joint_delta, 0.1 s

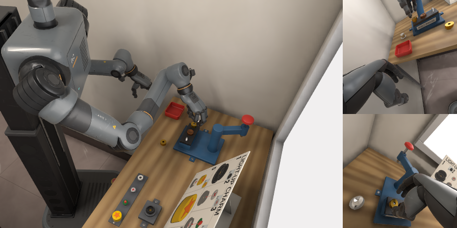R joints 43 5 -58 82 2 -109 105, 556 33 107, 1 0 -100, 71 -70 0, 35, tips 17 21 123, 26 72 124, 6 73 124, -13 41 66. L joints -42 12 -20 141 -7 -67 15, 314 236 44, -10 -1 -99, -99 -5 10, 40, tips 17 -18 123, 26 -75 124, 6 -75 125, -13 -40 67. Torso joints 727. Base. Camera 386 -759 932, 6 70 -71, 100 -2 6

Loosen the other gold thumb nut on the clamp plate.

R499496501494498498507500t500500500i500501500m500500500r500500500 L500500500500500500500501t500500500i500500500r500500499 B500500500
